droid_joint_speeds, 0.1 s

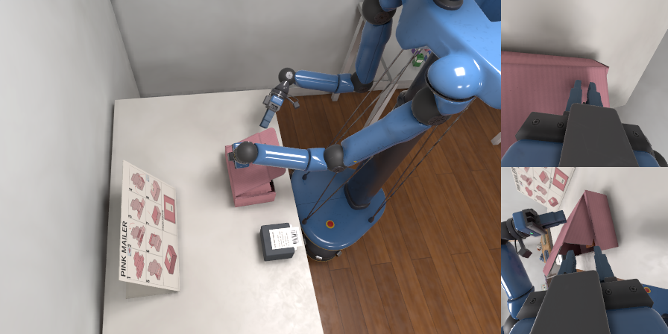R joints 11 -14 112 54 -71 3, 462 -117 925, 54 68 -50, -5 -57 -82, 36. L joints -11 27 73 26 -90 14, 604 13 907, 7 -46 -88, 0 -89 47, 14. Torso joints 724. Base. Camera 761 772 2180, -14 -48 -87, -98 19 5

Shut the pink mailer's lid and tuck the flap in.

[0.24, 0.40, -0.41, 0.54, -0.80, 0.37, 0.61, 0.00, 0.00, 0.00, 0.00, 0.00, 0.00, 0.85, 0.000, 0.000, 0.000, 0.00]
